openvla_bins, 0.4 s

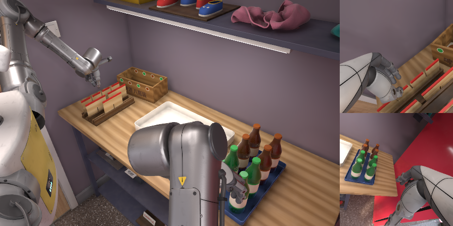R 83 188 545, 2 80 60, 94 -22 26, 104, tips 9 -10 133, 25 112 135, 7 113 135, -11 113 131. L -402 -157 1361, 10 77 64, 65 44 -62, 17, tips 16 -34 133, 25 -70 135, 6 -66 134, -11 -44 70. Base. Camera 1694, -2 -80 -60

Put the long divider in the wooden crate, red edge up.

128 128 128 128 128 128 255 128 128 128 128 128 128 128 128 128 128 128 128 126 135 138 125 102 123 9 128 125 127 128 131 128 128 128 128 128 128 128 128 128 128
